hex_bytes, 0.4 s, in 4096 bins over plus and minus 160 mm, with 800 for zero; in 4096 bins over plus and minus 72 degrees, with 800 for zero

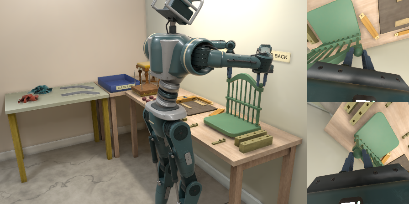R 642 447 1649, -2 100 0, -100 -2 6, 26. L 513 446 1895, 1 100 1, 4 -1 100, 26. Base. Camera 765, -1 31 95, 100 3 0

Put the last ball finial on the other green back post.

8017FD7DB8057F47EEA0C7FA7F67D47FE81C7ECAD1800800800
